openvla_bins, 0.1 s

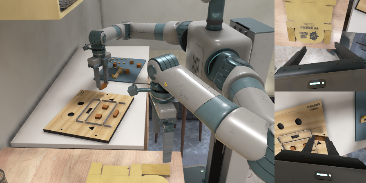R -188 -41 1412, 3 87 50, 61 -41 67, 47. L 76 162 824, 3 86 50, -16 -49 86, 128. Base. Camera 761, -3 -87 -50

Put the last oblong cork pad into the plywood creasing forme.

121 137 113 128 118 123 73 128 128 128 128 128 128 255 128 128 128
